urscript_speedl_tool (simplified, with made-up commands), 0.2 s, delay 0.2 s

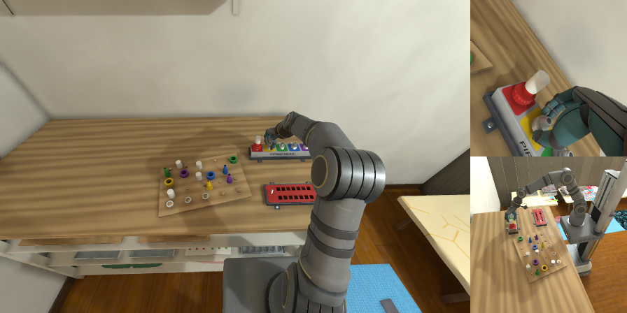R 155 521 580, 0 100 2, -29 -2 96, 25, tips 13 20 104, 20 59 105, 5 58 105. Base. Camera 583, 0 72 70, 100 0 0

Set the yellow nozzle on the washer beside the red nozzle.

speedl(in_tool([-0.003, -0.001, -0.033, 0.00, 0.00, 0.00]), a=5)
rq_move(160)
set_thumb([0.000, 0.000, 0.000])
set_index([0.000, 0.000, 0.000])
set_middle([0.000, 0.000, 0.000])
set_base([0.000, 0.000, 0.00])
